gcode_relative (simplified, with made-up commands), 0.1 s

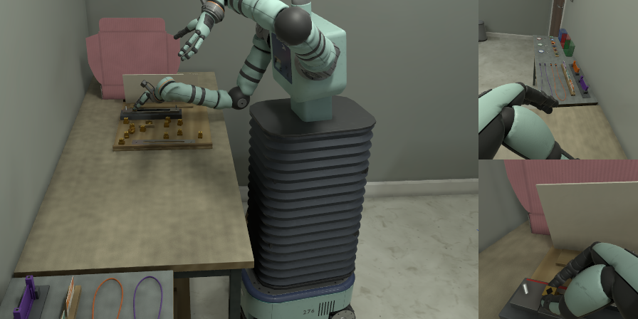R 569 -361 53, 72 -15 -67, -20 -98 0, 2, tips 12 28 104, 14 49 105, 6 37 53. L 484 235 458, 76 -17 -63, -2 -97 24, 81, tips 13 10 103, 18 -89 104, 3 -89 105. Base. Camera 718 1663 860, -24 -85 -46, -96 26 2

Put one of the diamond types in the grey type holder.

T1 G91 G1 X0.2 Y-0.3 Z0.3 A0.0 B0.0 C0.0 S0.0
T1 M100 (thumb) -2.0 -6.0 1.0
T1 M100 (index) -1.0 5.0 1.0
